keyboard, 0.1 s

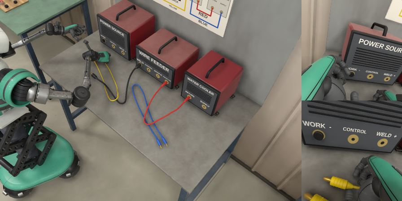R -313 1398 1442, -18 91 38, 89 -2 45, 18, tips 17 24 107, 17 70 108, 7 43 74, -10 40 66, -21 39 59. L -425 1245 1505, 77 57 -27, -43 16 -89, 25, tips 16 -19 107, 17 -74 108, 6 -44 75, -10 -40 66, -22 -39 60. Base. Camera 1398, 1 79 61, 100 -2 0

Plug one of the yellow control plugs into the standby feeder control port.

R> a1 f3 k1 j1 L> x1
